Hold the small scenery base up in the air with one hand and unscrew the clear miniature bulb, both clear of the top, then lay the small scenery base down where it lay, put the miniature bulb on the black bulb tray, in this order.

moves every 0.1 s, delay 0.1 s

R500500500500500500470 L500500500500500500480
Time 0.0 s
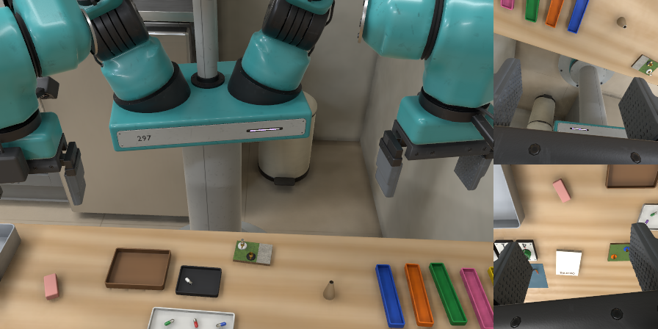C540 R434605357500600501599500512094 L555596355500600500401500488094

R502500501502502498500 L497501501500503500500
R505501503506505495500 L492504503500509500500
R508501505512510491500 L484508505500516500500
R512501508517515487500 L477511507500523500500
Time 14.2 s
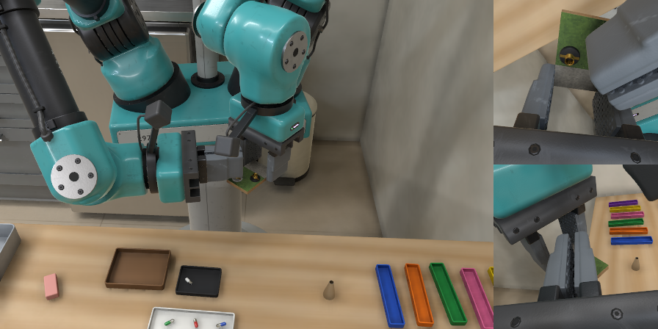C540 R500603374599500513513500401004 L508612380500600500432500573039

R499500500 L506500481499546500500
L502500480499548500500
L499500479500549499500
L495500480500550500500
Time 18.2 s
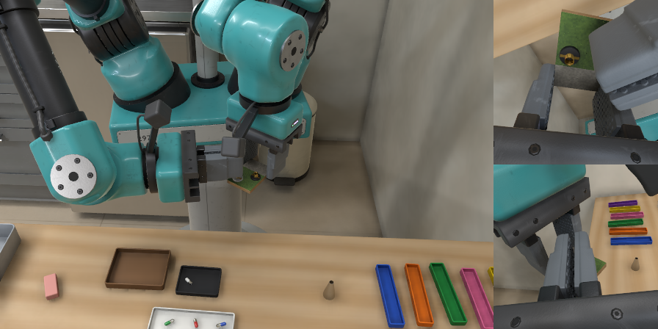C540 R500603374599500512512500401004 L506612382499600500418499558039

L508500482500547500500
L504500481500547500500
R500500500 L500500480499548500500
L497500479499549500500
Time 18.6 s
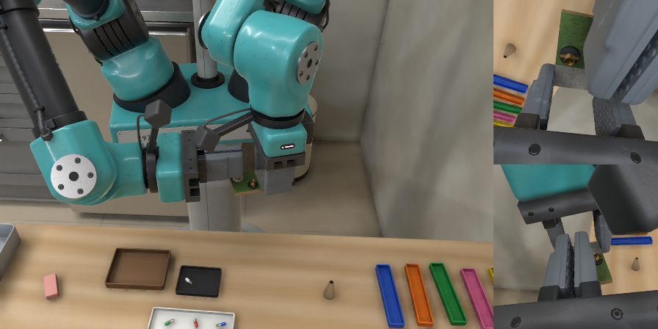C540 R500603374599500513513500401004 L510612373500600500485500599039

L492500480500550500500
L489500481500551500500
L485500484499552500500
L483500487499551500500
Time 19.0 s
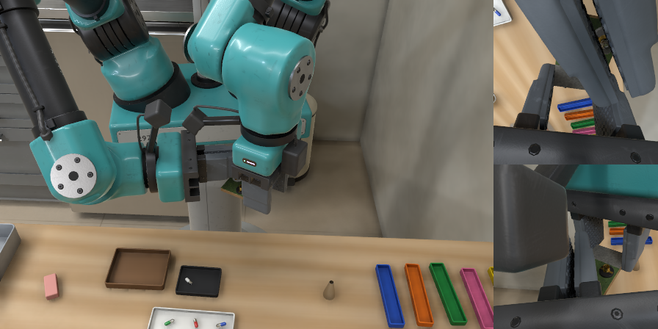C540 R500603374599500513513500401004 L506612364500600501558500581039

L484500491500542500500
L488500495500530501500
L493500498500517501500
R500499500 L497499500500506500500
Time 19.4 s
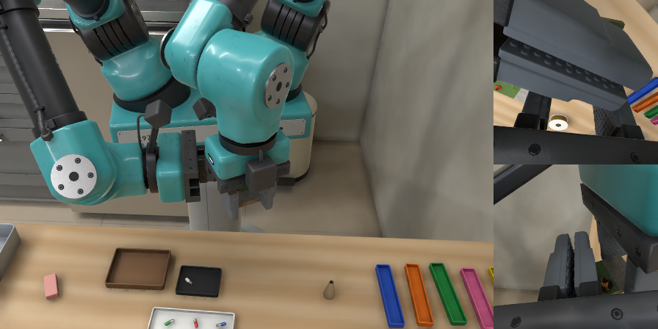C540 R500603374599500513513500401004 L500612361500600500591500541039

hold
L500500500
R500500500500500500510
R500500500500500500509
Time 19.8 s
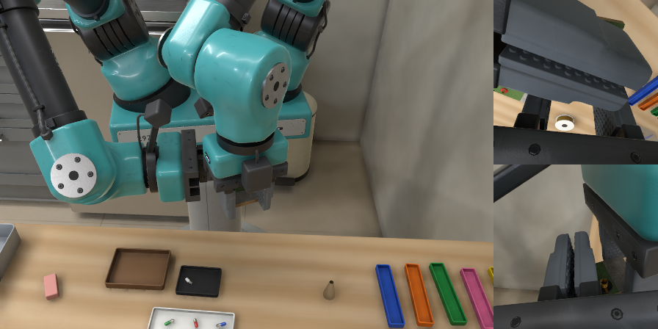C540 R500603374599500513513500401004 L500612361500600500593500536039

L501500500499497500500
L506500502500485500500
L513500505500471500500
L516500509500460500500
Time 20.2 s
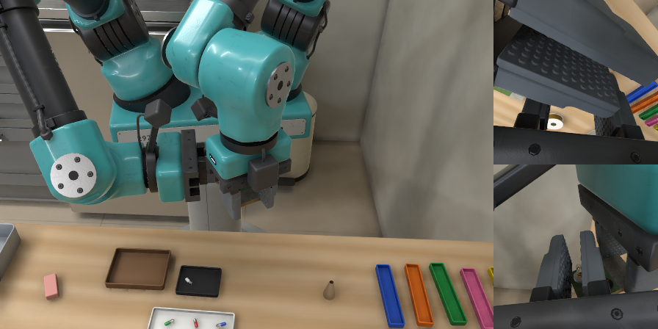C540 R500603374599500513513500401013 L502612362500600500586500550039

L517500512500453500500
L515500516500450500500
L512500518500450500500
L507500520500450500500
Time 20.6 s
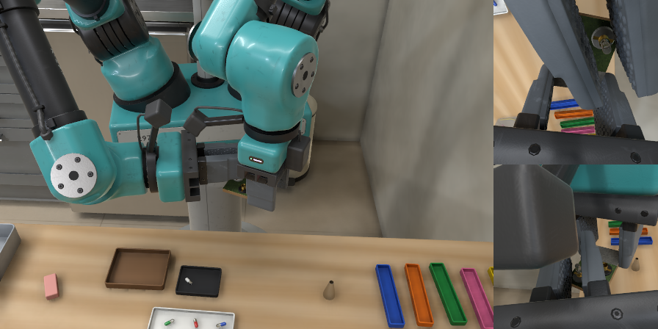C540 R500603374599500513513500401013 L508612368500600499532501595039

L504500521501451500500
L500499521500451500500
L496500520500452500500
L493500519500453500500
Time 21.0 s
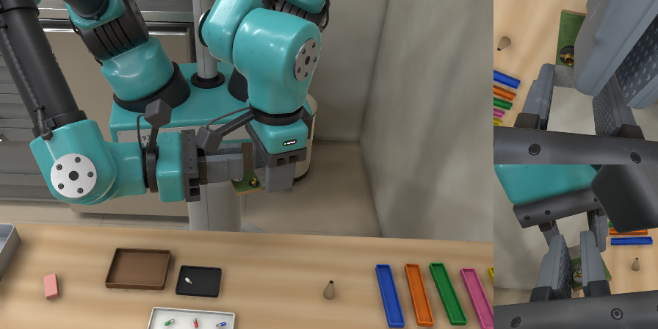C540 R500603374599500513513500401013 L510612376500600500468501595039

L489500517501454501500
L486500515501454501500
L484500512500453500500
L483500510500453500500
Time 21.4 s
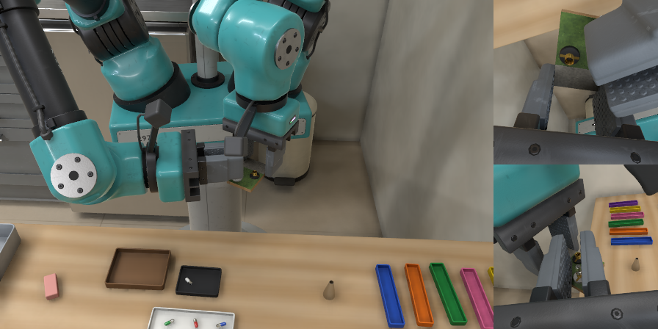C540 R500603374599500513513500401013 L504612384500600500410500543039

L484499507500460500500
L488500503500472500500
R500500501500500500487 L493500501500483500500
L497500500
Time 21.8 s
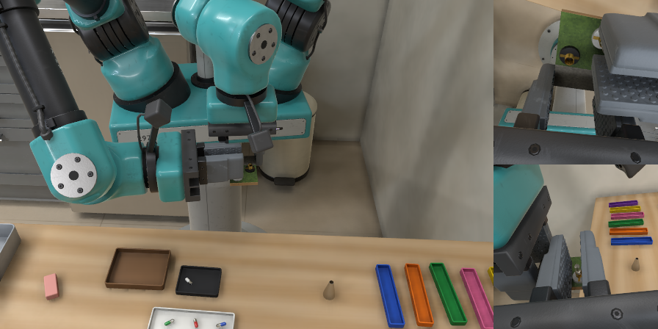C540 R500603374599500513513500401013 L498612386501600500400501492039

R500500500
L500500500500500501500
L503500499500507500500
L509500499500520500500
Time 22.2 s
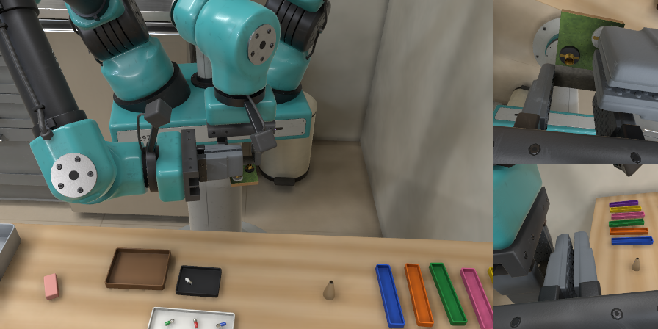C540 R500603374599500513513500401003 L498612386500600500401500489039

L514500496500533500500
L517500493500542500500
L517500490500546500500
L515500487500547499500
